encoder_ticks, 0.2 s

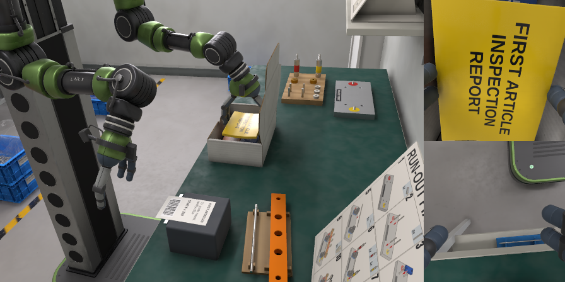R joints 10 -15 109 -42 -97 -110, 307 -340 917, -24 0 -97, -1 100 0, 86, tips 0 -53 145, 12 51 147, -12 51 147. L joints -19 -1 90 -16 -53 -155, 502 98 878, -2 1 -100, 100 1 -2, 100, tips 0 58 145, 12 -59 146, -12 -59 147. Torso joints 776. Base. Camera 751 -895 1417, -29 81 -51, 95 30 -7
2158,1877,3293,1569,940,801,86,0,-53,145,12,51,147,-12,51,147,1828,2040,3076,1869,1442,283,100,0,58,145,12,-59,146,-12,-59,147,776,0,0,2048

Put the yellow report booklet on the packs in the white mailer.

2158,1877,3293,1569,941,801,87,0,-53,145,12,51,147,-12,51,147,1827,2047,3011,1855,1499,306,85,0,49,146,12,-51,147,-12,-53,147,776,0,0,2048
